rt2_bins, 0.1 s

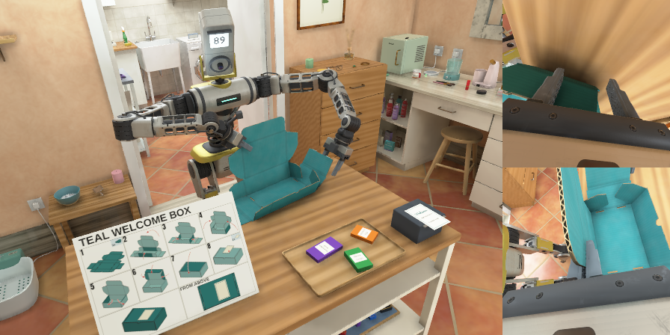R 345 -52 203, -1 71 -70, 100 6 4, 2. L 479 248 64, -11 -44 -89, 99 5 -15, 68. Base. Camera 1406 -639 800, -76 42 -49, 52 85 -6

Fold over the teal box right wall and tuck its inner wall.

0 128 128 128 128 128 128 254 135 114 133 143 139 121 97 128 128 128
